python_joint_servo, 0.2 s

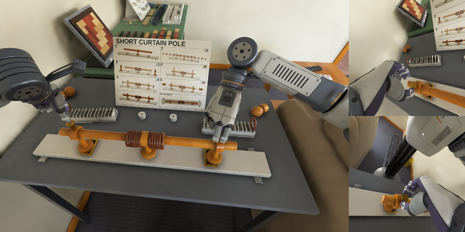R joints 80 30 -75 90 119 -105 -93, 451 -100 159, 0 0 -100, -93 36 0, 18, tips 15 31 124, 24 64 125, 7 62 125, -10 43 56, -22 42 51. L joints 68 77 -57 132 56 -102 88, 452 368 195, 1 -1 -100, -75 -67 0, 33, tips 15 -23 124, 24 -71 125, 6 -71 125, -10 -40 66, -21 -39 59. Torso joints 628. Base. Camera 130 8 560, 69 7 -72, 10 -100 0
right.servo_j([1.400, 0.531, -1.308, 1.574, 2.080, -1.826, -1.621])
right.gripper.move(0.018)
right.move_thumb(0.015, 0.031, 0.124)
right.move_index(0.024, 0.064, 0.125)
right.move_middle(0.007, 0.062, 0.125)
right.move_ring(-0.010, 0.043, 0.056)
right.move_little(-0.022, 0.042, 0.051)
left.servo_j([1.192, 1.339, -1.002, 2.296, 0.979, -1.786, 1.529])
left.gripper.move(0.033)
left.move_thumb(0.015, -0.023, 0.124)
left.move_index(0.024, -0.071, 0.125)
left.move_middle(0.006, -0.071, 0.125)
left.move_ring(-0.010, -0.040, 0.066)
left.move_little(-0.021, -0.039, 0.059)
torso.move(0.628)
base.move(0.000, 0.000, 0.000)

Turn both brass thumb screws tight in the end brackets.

right.servo_j([1.400, 0.531, -1.307, 1.576, 2.081, -1.826, -1.620])
right.gripper.move(0.003)
right.move_thumb(0.017, 0.040, 0.121)
right.move_index(0.023, 0.058, 0.123)
right.move_middle(0.006, 0.059, 0.123)
right.move_ring(-0.011, 0.043, 0.056)
left.servo_j([1.201, 1.232, -1.013, 2.257, 0.954, -1.995, 1.740])
left.gripper.move(0.034)
